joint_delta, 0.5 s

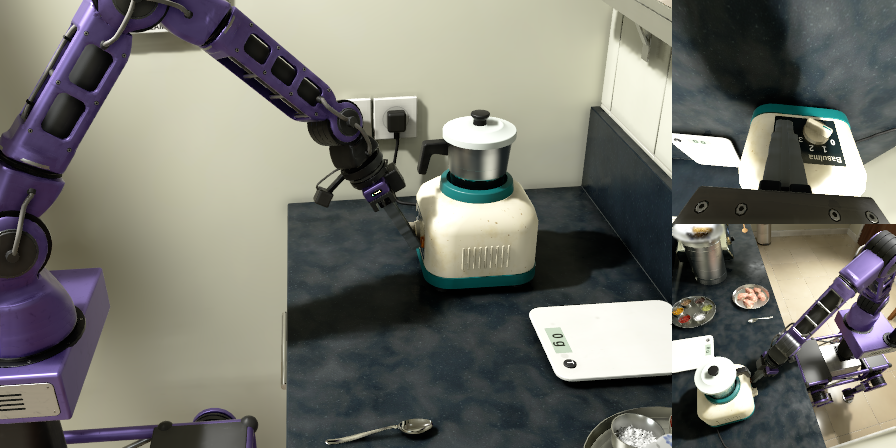R joints -30 32 -10 104 -19 18 39, 592 187 76, 49 0 -87, -1 100 0, 0. Torso joints 88. Camera 435 -931 727, 3 88 -48, 100 -5 -4

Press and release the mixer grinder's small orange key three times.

R477483481528492485517500
